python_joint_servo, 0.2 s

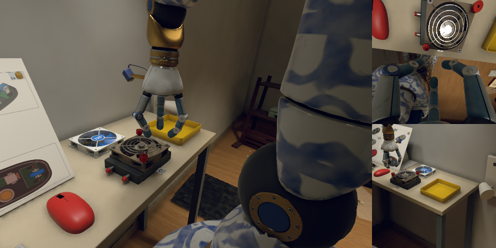R joints 25 -3 -12 126 -2 57 86, 302 -189 144, -1 -1 -100, -54 -84 1, 42, tips 0 -33 146, 23 13 146, -24 14 146. Torso joints 423. Base. Camera 132 204 342, 25 -89 -38, -94 -31 11
arm.servo_j([0.432, -0.054, -0.216, 2.202, -0.028, 1.000, 1.509])
arm.gripper.move(0.042)
arm.move_thumb(0.000, -0.033, 0.146)
arm.move_index(0.023, 0.013, 0.146)
arm.move_middle(-0.024, 0.014, 0.146)
torso.move(0.423)
base.move(0.000, 0.000, 0.000)

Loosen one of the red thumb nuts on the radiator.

arm.servo_j([0.412, -0.014, -0.169, 2.184, -0.006, 0.973, 2.061])
arm.gripper.move(0.036)
arm.move_thumb(0.000, -0.030, 0.146)
arm.move_index(0.022, 0.012, 0.146)
arm.move_middle(-0.023, 0.013, 0.147)
